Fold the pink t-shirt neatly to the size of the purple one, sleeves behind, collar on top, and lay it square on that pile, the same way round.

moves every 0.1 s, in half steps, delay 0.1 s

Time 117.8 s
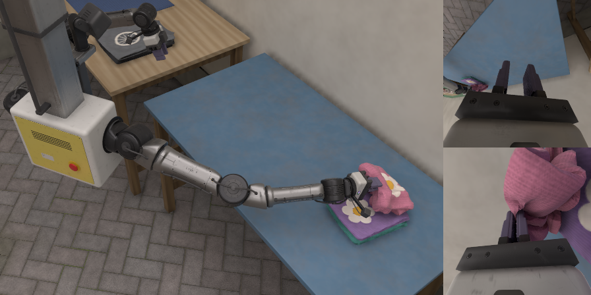C546 R637808504593517531484599495004e513802489 L444772635529595493519502598028e354754652

L561488465498526492500
L561488462497524491500
L559488461496524492500
L557490459497526493500
L554490457497526493500
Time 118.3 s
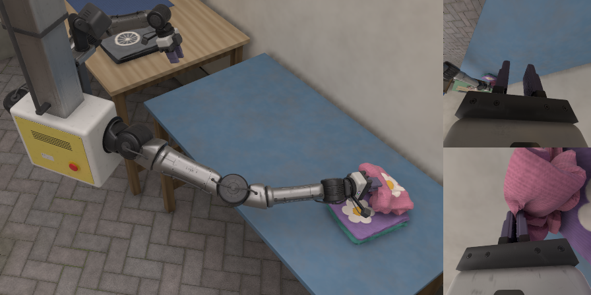C546 R637808504593517531484599495004e513802489 L459769625533593483541503591028e369754645

L552492456498524492500
L551492455498524492500
L550490452497524493500e549492454
L547490450497526493500
L541492451497524493500
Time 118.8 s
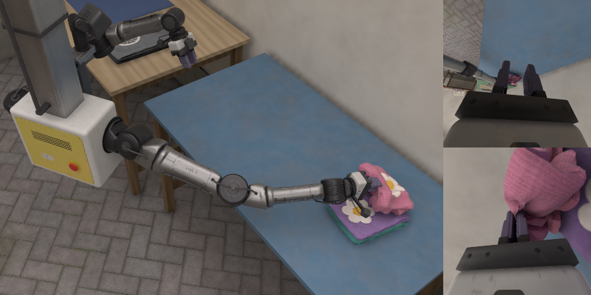C546 R637808504593517531484599495004e513802489 L473767614533590473561502579028e382755634

L524496468499514494500
L509498487
hold
hold
hold
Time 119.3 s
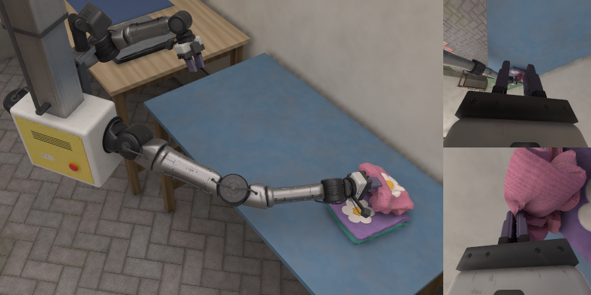C546 R637808504593517531484599495004e513802489 L479766607533589468569500572028e388755628

hold
hold
hold
hold
hold
hold
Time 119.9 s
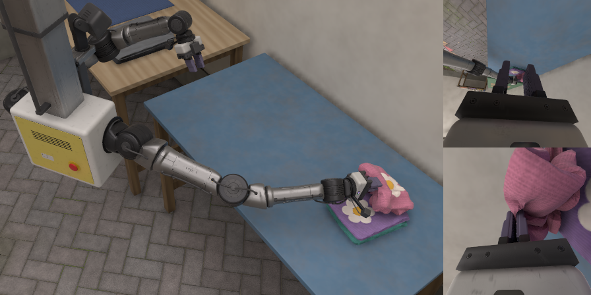C546 R637808504593517531484599495004e513802489 L479766607533589468569500572028e388755628

L500500500500500500540
L500500500500500500540
L500500500500500500540
L500500500500500500540
L500500500500500500540
L500500500500500500540
L500500500500500500537
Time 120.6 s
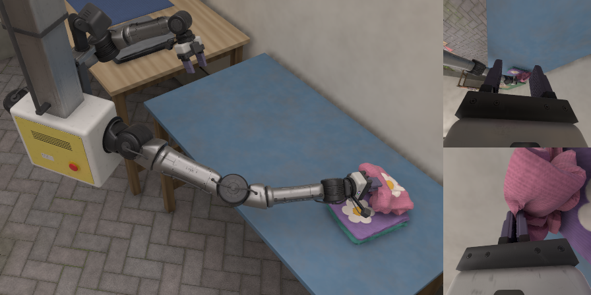C546 R637808504593517531484599495004e513802489 L479766607533589468569500572056e388755628

hold
hold
hold
hold
hold
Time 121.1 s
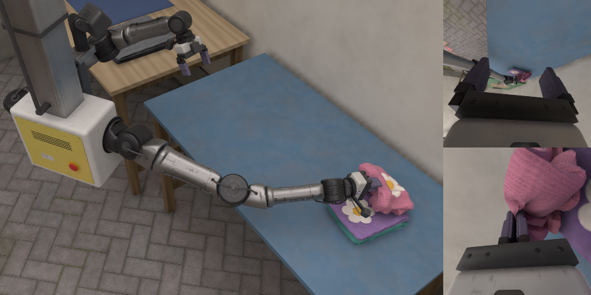C546 R637808504593517531484599495004e513802489 L479766607533589468569500572093e388755628

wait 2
R500478500
R498458499
R497446501
R496448499
R494448498
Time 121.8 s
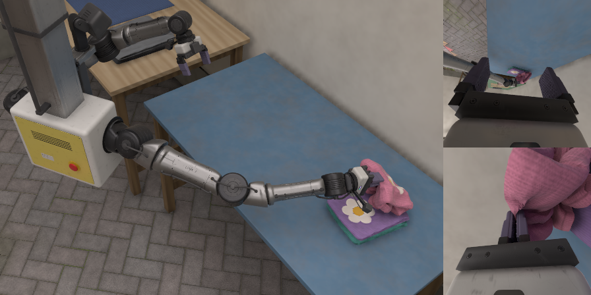C546 R637799504593517531484598495004e512799488 L479766607533589468569500572093e388755628

R492450497
R492448497
R492448497
R490450498
R490450498
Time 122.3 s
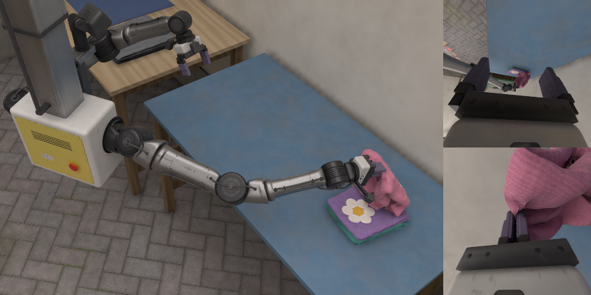C546 R635786503593517531484598495004e512795485 L479766607533589468569500572093e388755628

R486448495
R485444494
R481440492
R479440492
R474442492
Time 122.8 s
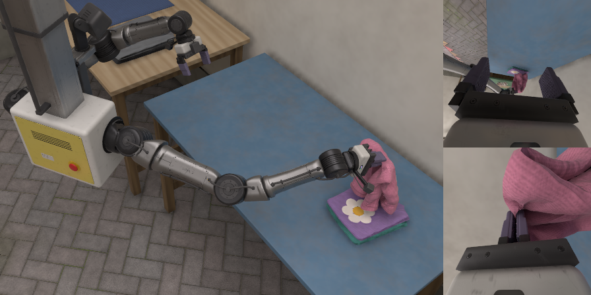C546 R631772502593517531483598495004e511793483 L479766607533589468569500572093e388755628

R472450491
R469460488
R469472488
R466482489
R466490489e490522483
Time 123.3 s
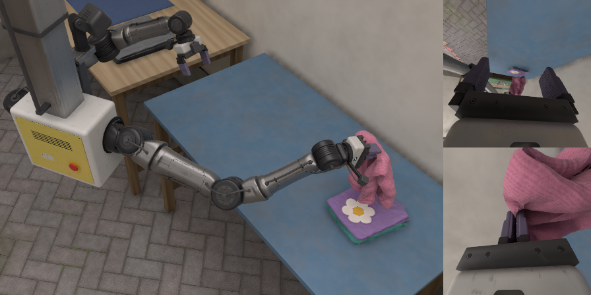C546 R623761499593517531484598495004e509794480 L479766607533589468569500572093e388755628

R466496489e487526484
R465496488e485526483
R461494485
R460496484
R459496486 L500500500
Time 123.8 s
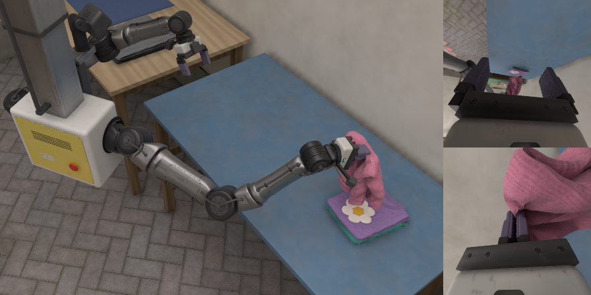C546 R613760496593517531484599495004e505800475 L479766607533589468569500572093e388755628

R459498486
R454498485
R453496484e480526484
R451496483e479528485
R451498483
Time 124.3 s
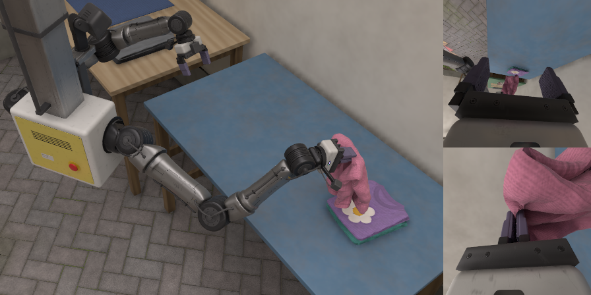C546 R601759492593517531484598495004e500806470 L478766607533589468569500572093e388755628

R449498482
R448498481
R443498480
R443500480e474526485
R442498479e473526486
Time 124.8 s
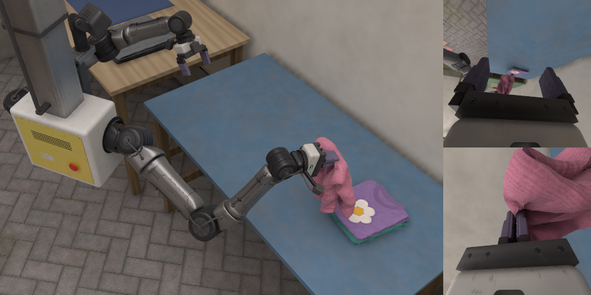C546 R587759487594517531484599495004e493812464 L479766607533589468569500572093e388755628

R445500481e474520485
R465500488e482514490
R486500495
hold
hold
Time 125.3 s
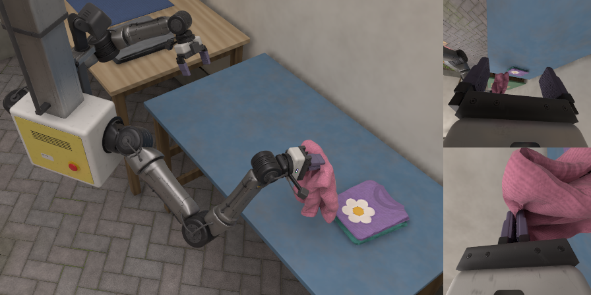C546 R578759484593517531484598495004e488817462 L478766607533589468569500572093e388755628

hold
L500500500
hold
hold
hold
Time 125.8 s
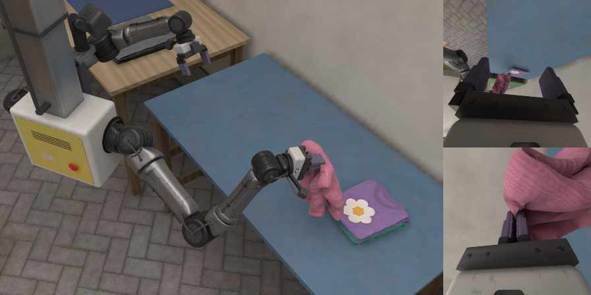C546 R578759484593517531484598495004e488817462 L479766607533589468569500572093e388755628

hold
hold
hold
hold
hold
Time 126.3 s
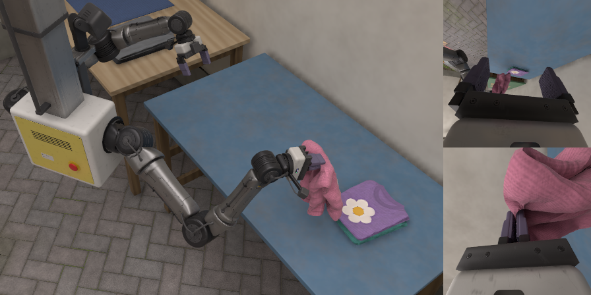C546 R578759484593517531484598495004e488817462 L479766607533589468569500572093e388755628

hold
hold
hold
hold
hold
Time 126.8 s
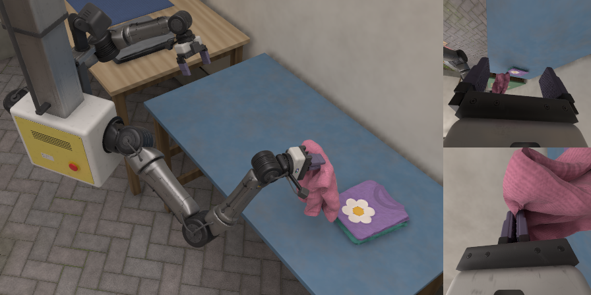C546 R578759484593517531484598495004e488817462 L479766607533589468569500572093e388755628

hold
hold
hold
hold
hold
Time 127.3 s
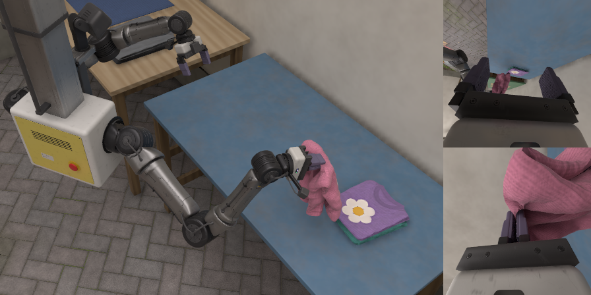C546 R578759484593517531484598495004e488817462 L479766607533589468569500572093e388755628

hold
R575500525
R647500551e575436547
R689496568e595414571
R663496560e580418570
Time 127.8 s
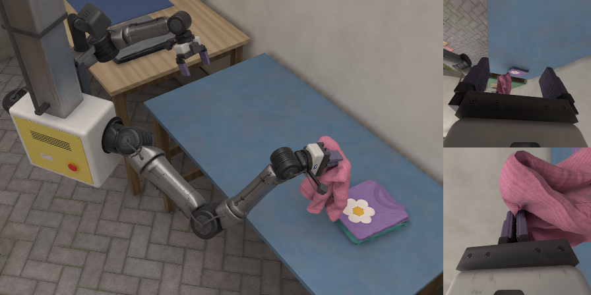C546 R597759490593518532483598495004e495811466 L478766607533589468569500572093e388755628

R617504542e557436559
R581510527
R571510525
R574506527
R575506528
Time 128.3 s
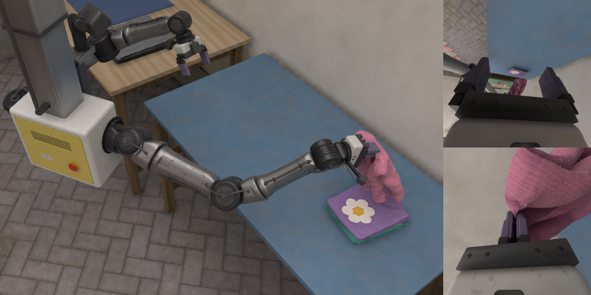C546 R624761499593517531483598495004e510794480 L478766607533589468569500572093e388755628

R575508528
R554538520
R526584508
R504622498
R496636495
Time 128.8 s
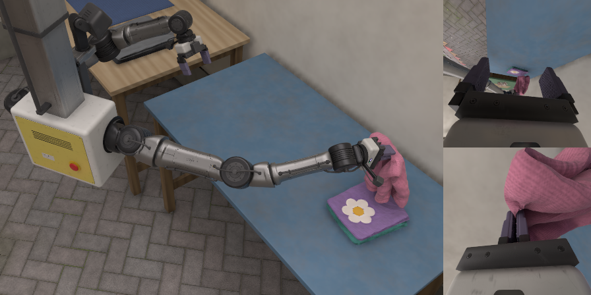C546 R638772504594517531484599495004e516783492 L479765607533589469569500572093e388755628

R498638499e486552478
R500636500
R501634503
R500608500e499540512
R500556500499500502500e500518510
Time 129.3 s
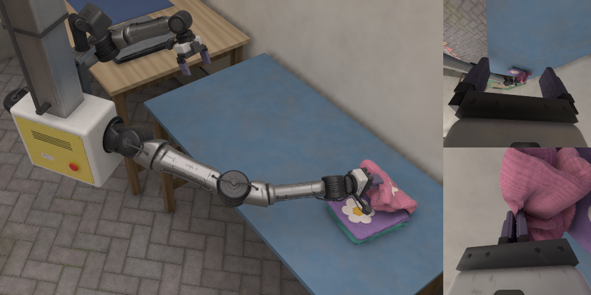C546 R638807504594517531484599495004e512797487 L479766607533589469569500572093e388755628

R500514500e503502502
Re498500499
hold
hold
hold
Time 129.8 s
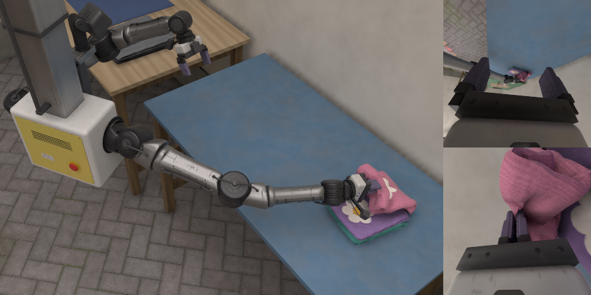C546 R637811504593518531483598494004e513799488 L479766607533589468569500572093e388755628

hold
R496502495500498500500
R490506490499496502500
R483510486498496503500
R481508485498496503500
